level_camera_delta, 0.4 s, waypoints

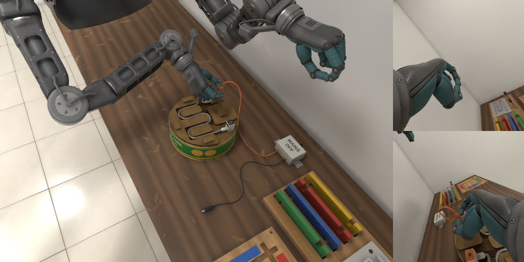R 100 657 661, 83 56 -1, -2 0 -100, 2, tips 18 34 106, 19 57 108, 7 45 62, -10 43 56. L 280 401 441, 45 76 -46, -46 64 62, 0, tips 16 -41 104, 22 -51 106, 7 -44 62, -10 -43 55. Base. Camera 826, 2 79 61, 100 -3 0

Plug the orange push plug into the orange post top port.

R475522509500500500498t501509496i502490494m500500500r500500500 L500500500500500500501t501494497i500505497m500501505r500502504 B500500500
